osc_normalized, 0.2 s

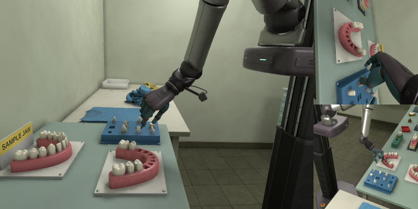R 502 24 101, 33 -33 -89, 72 69 1, 23, tips 15 21 124, 15 73 126, 6 44 74, -10 40 66, -22 39 60. Base. Camera 529 755 352, -7 -97 -24, -100 6 4

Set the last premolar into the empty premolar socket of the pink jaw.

[-0.022, -0.149, -0.004, -0.003, 0.013, -0.226, 0.52, 0.000, 0.000, 0.000, 0.000, 0.000, 0.000, 0.000, 0.000, 0.000, 0.000, 0.000, 0.000, 0.000, 0.000, 0.000, 0.000, 0.000, 0.000]
